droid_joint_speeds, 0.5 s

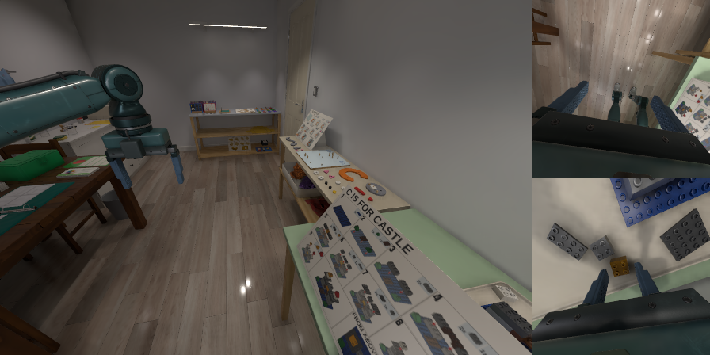R joints 86 124 -118 69 -76 62 -137, 17 -736 51, 0 -1 -100, 98 -21 1, 46. L joints 108 31 -90 74 103 -103 44, 533 184 345, 0 0 -100, 0 -100 0, 110. Torso joints 399. Base. Camera 118 -17 571, 85 -16 -51, -19 -98 0

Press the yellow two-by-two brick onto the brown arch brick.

[0.10, -0.06, -0.19, -0.09, 0.02, -0.10, -0.03, 0.58, 0.00, 0.00, 0.00, 0.00, 0.00, 0.00, 0.00, 0.00, 0.000, 0.000, 0.000, 0.000]
